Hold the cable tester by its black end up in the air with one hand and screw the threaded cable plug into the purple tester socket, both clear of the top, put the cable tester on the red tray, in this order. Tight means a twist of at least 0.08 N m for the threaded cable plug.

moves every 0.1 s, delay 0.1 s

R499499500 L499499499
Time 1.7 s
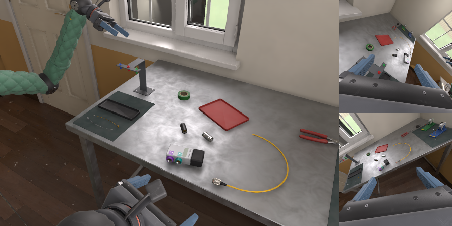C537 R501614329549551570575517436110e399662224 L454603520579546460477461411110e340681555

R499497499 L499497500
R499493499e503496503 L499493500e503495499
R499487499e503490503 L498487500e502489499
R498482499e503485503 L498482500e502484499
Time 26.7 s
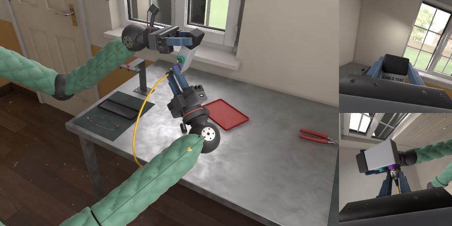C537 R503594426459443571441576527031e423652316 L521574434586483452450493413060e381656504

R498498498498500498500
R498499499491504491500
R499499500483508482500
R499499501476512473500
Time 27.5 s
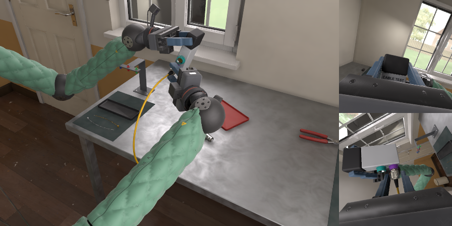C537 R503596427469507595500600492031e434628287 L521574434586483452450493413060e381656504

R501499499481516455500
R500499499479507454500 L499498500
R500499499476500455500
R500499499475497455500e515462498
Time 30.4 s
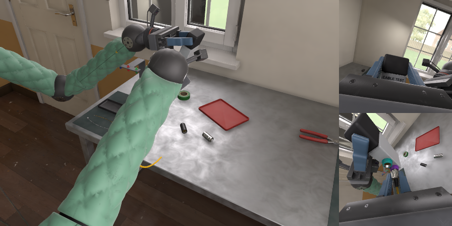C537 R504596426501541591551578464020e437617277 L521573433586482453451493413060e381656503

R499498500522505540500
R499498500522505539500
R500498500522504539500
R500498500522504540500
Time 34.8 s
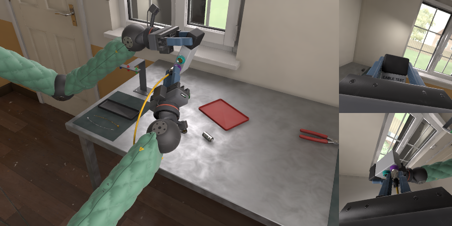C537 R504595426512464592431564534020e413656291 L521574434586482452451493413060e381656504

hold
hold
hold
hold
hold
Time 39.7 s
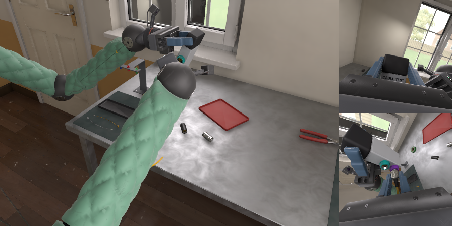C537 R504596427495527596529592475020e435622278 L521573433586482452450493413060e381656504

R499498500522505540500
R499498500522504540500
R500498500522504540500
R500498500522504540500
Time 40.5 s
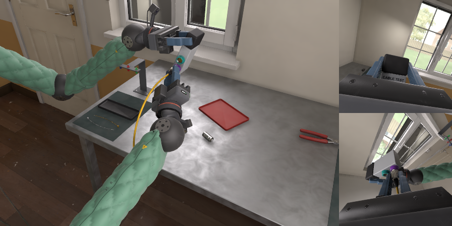C537 R504595426509466594434569531020e416653289 L521574434586483452451493413060e381656504

hold
hold
hold
hold
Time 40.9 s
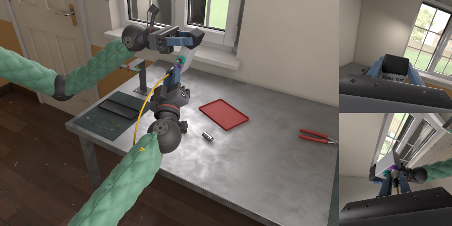C537 R504595426512464592430563534020e414655290 L521574434586482452451493413060e381656504

hold
hold
hold
hold
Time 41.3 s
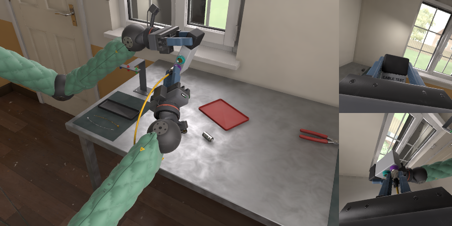C537 R504595426512464592430563534020e414655290 L521574434586482452451493413060e381656504

hold
hold
hold
hold
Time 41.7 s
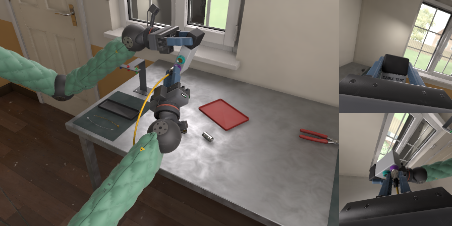C537 R504595426512464592430563534020e414655290 L521574434586482452451493413060e381656504

hold
hold
hold
hold
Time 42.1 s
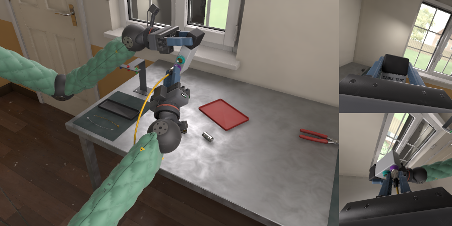C537 R504595426512464592431564534020e414655290 L521574434586482452451493413060e381656504

hold
hold
hold
hold
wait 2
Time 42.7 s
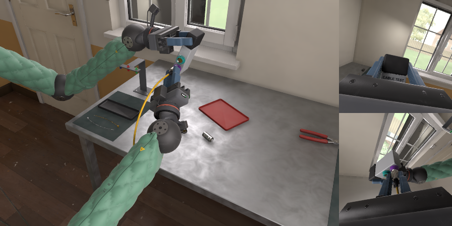C537 R504595426512464592431564534020e414655290 L521574434586482452451493413060e381656504

hold
hold
hold
hold
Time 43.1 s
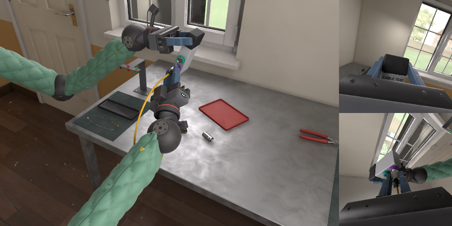C537 R504595426512464592431564534020e414655290 L521574434586482452451493413060e381656504

hold
hold
hold
hold
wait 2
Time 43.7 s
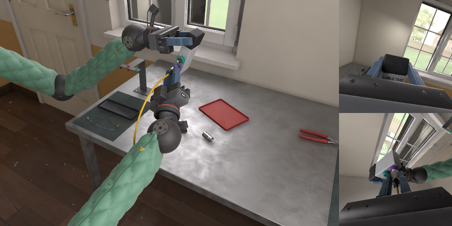C537 R504595426512464593431564534020e414655290 L521574434586482452450493413060e381656504

hold
hold
hold
hold
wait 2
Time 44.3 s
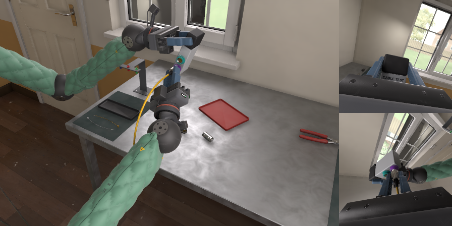C537 R504595426512464593431564534020e414655290 L521574434586482452451493413060e381656504

hold
hold
hold
hold
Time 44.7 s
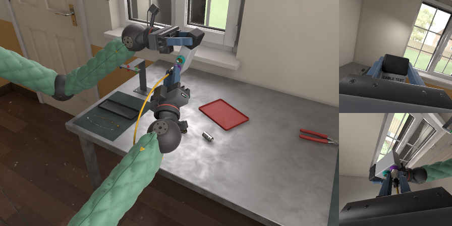C537 R504595426512464592431564534020e414655290 L521573434586482452451493413060e381656504

hold
hold
R498498499500500500511
hold
hold
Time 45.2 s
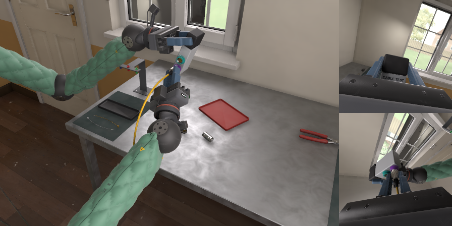C537 R504595426512464593431564534020e414655290 L521574434586483452450493413060e381656504

hold
hold
R499499500496500492500
R499499500489499481500
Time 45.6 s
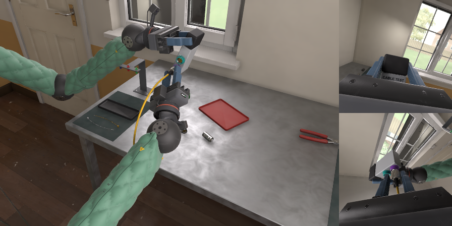C537 R504595426511464593431565533031e414654290 L521574434586483452450493413060e381656504

R498499500483497471500
R498499500478496463500
R498500500476496458500
R498499499475496457500
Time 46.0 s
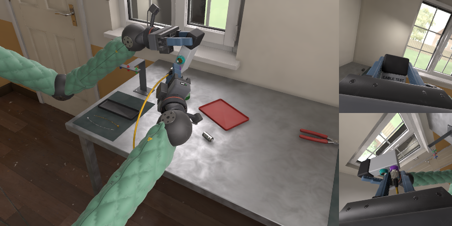C537 R504595427496490599471595508031e426638283 L521574434586483452450493413060e381656504

R498499499474496456500
R498499499474496456500e526451492
R499500500474496456500
R499499499474496456500
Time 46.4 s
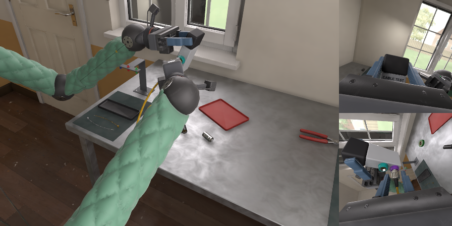C537 R504596427498532595537588471031e437615276 L521574434586483452450493413060e381656504

R500499499474496456500
R500499499473496455500
R500499499474496456500
R500498499475496456500
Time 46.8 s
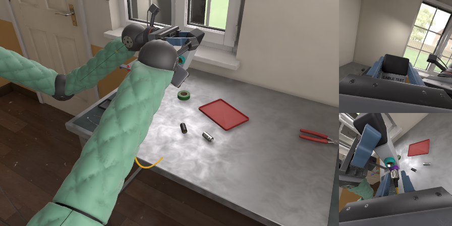C537 R504597426521558579579538451031e442600273 L521574434586483452450493413060e381656504

R500498499476497459500
R500498499478497462500
R499498499481497466500
R499498499484498472469
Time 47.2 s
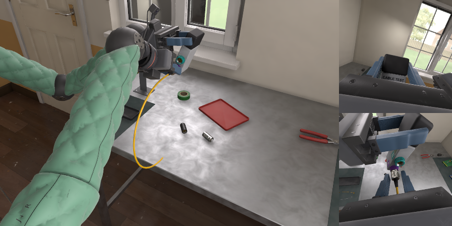C537 R505596426559558557581459457031e445588274 L521574434586483452450493413060e381656504

R499497500489499481500
R499498500496499492500
hold
hold
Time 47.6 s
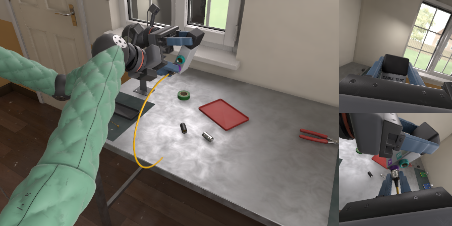C537 R505596426571549551569436466020e446587275 L521574434586483452451493413060e381656504

R499498499503501506500
R498499500507502514500
R498499500513502524500e498507499
R498500500519503532500
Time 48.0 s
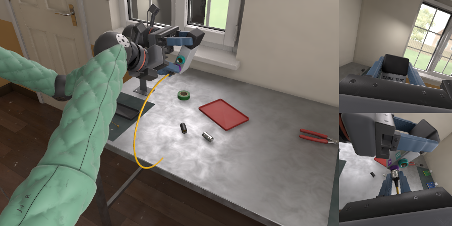C537 R505596426564555554577449461020e446588274 L521574434586482452450493413060e381656503

R498500500522504538500
R498499500522505539500
R498499500523505540500e494525502
R498499500523505539500
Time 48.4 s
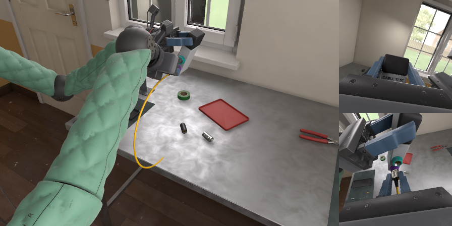C537 R504596426532562572586514450020e443597273 L521574434586482453451493413060e381656503

R498498500522505539500
R498498500522505539500
R498498501522505539500
R499498501523505540500
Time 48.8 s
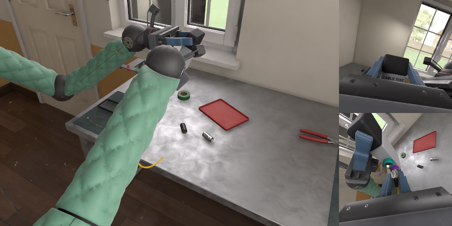C537 R504596426504544590556574461020e438613275 L521573433586482452450493413060e381656504

R499498500522504540500
R500498500522504540500
R500498500522505539500
R500498500521505539500
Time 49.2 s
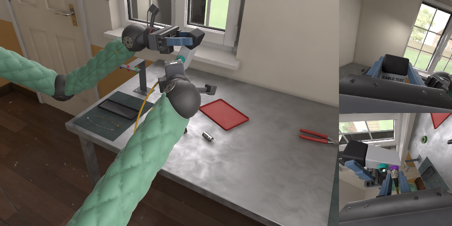C537 R504595427492508599499600492020e429633281 L521573433586482452451493413060e381656504

R499497500521504540500
R500497499522504540500
R500498499520504535500
R501498499514503526500
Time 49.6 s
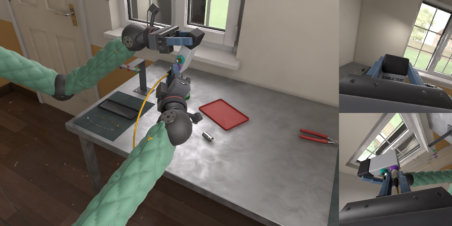C537 R504595427504473596445579525020e417651287 L521574434586483452451493413060e381656504

R500498499509501516500
hold
hold
R499498499500500500500
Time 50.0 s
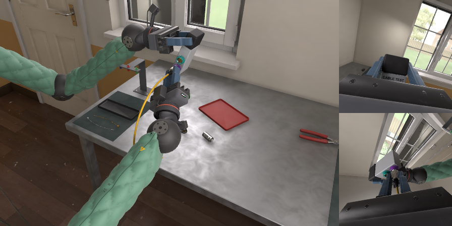C537 R504595427512464592431564534020e414655289 L521574434586483452451493413060e381656504

hold
R499498500
hold
hold
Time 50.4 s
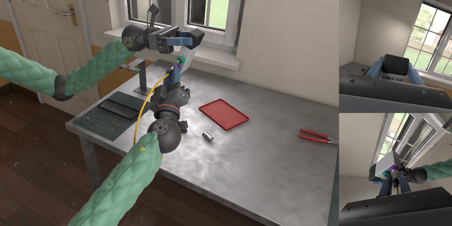C537 R504595427512464592431564534020e414654289 L521573434586482452451493413060e381656504

hold
hold
hold
hold
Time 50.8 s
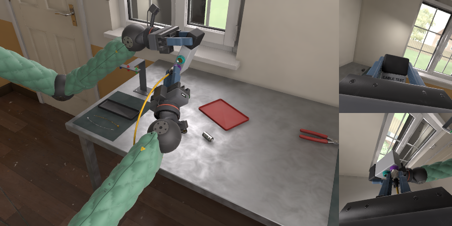C537 R504595427512464592431564534020e414654289 L521574434586482452451493413060e381656504

hold
hold
hold
hold
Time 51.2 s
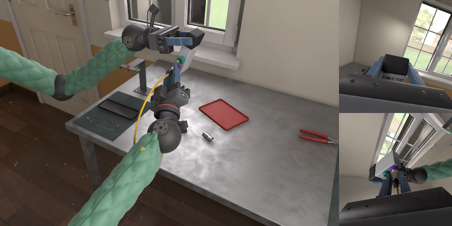C537 R504595427512464592431564534020e414654289 L521574434586482452451493413060e381656504

hold
hold
hold
hold
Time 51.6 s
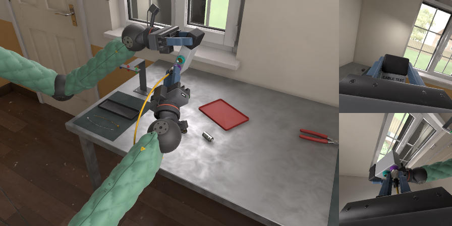C537 R504595427512464592431564534020e414654289 L521574434586482452451493413060e381656504

hold
hold
hold
hold
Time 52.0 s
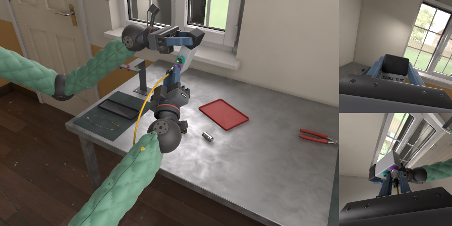C537 R504595427512464592431564534020e414654289 L521574434586482452451493413060e381656504

hold
hold
hold
hold
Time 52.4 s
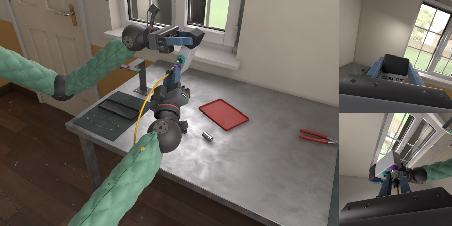C537 R504595427512464592431564534020e414654289 L521573434586482452451493413060e381656504

hold
hold
hold
hold
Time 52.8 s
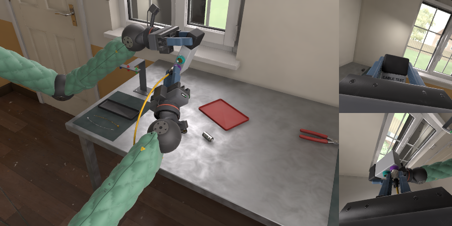C537 R504595427512464592431564534020e414654289 L521574434586483452451493413060e381656504

hold
hold
hold
hold
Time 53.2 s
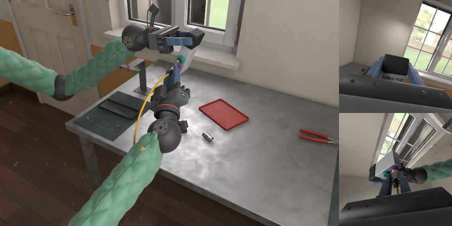C537 R504595427512464592431564534020e414654289 L521573434586482452451493413060e381656504

hold
hold
hold
hold
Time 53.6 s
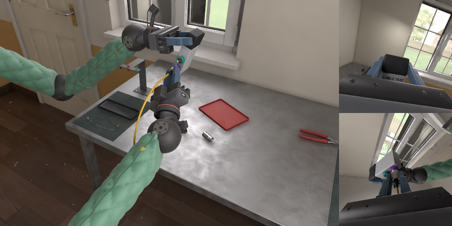C537 R504595427512464592431564534020e414654289 L521573434586482452451493413060e381656504

hold
hold
hold
hold
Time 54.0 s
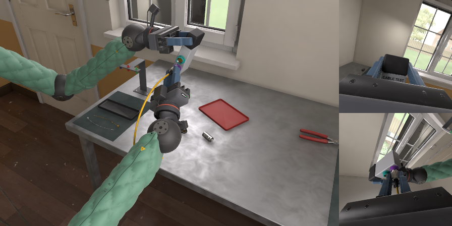C537 R504595427512464592431564534020e414654289 L521573434586482452451493413060e381656504

hold
hold
hold
hold
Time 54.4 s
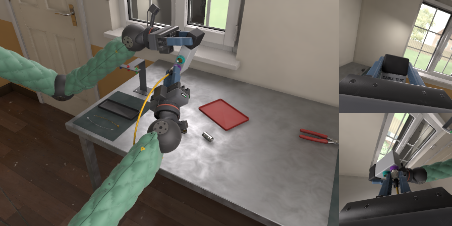C537 R504595427512464592431564534020e414654289 L521574434586482452451493413060e381656504

hold
hold
hold
hold
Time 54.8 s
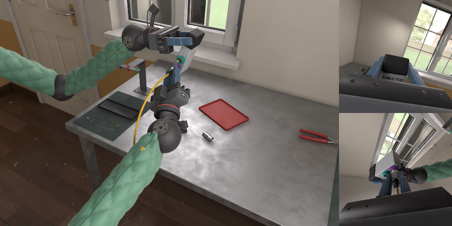C537 R504595427512464592431564534020e414654289 L521574434586483452451493413060e381656504

hold
hold
hold
hold
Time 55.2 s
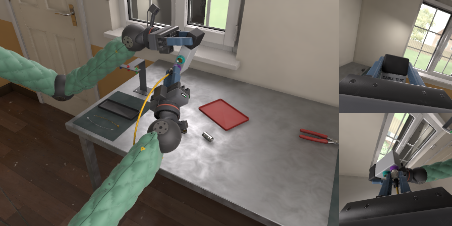C537 R504595427512464592431564534020e414654289 L521573434586482452451493413060e381656504

hold
hold
hold
hold
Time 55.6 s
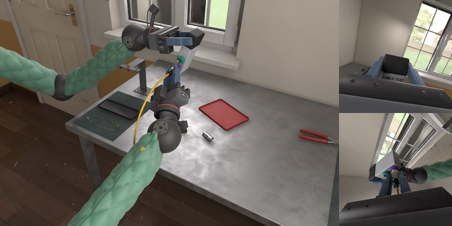C537 R504595427512464592431564534020e414654289 L521573434586482452451493413060e381656504

hold
hold
hold
hold
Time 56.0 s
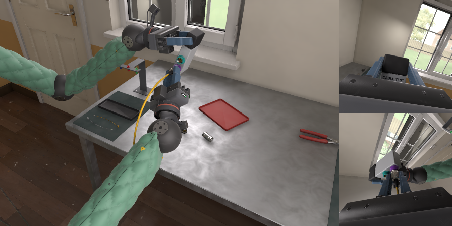C537 R504595427512464592431564534020e414654289 L521573434586482452451493413060e381656504

hold
hold
hold
hold
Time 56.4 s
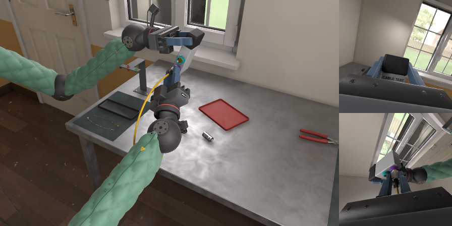C537 R504595427512464592431564534020e414654289 L521574434586483452451493413060e381656504

hold
hold
hold
hold
